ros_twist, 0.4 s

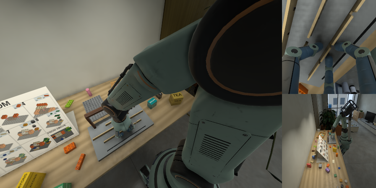R 267 123 982, 0 0 -100, -100 1 0, 28, tips 0 -22 146, 19 11 147, -19 11 147. Base. Head -34 49. Camera 37 166 1529, 55 -37 -75, -56 -83 0

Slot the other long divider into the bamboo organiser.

twist: {linear: {x: -0.001, y: -0.001, z: -0.001}, angular: {x: 0.00, y: 0.00, z: 0.00}}
gripper: {position: 0.015}
thumb: {thumb_x: 0.000, thumb_y: 0.018, thumb_z: 0.000}
index: {index_x: -0.017, index_y: -0.010, index_z: 0.000}
middle: {middle_x: 0.015, middle_y: -0.008, middle_z: 0.000}
cmd_vel: {linear: {x: 0.000, y: 0.000}, angular: {z: 0.000}}
head: {pan: 0.00, tilt: 0.00}
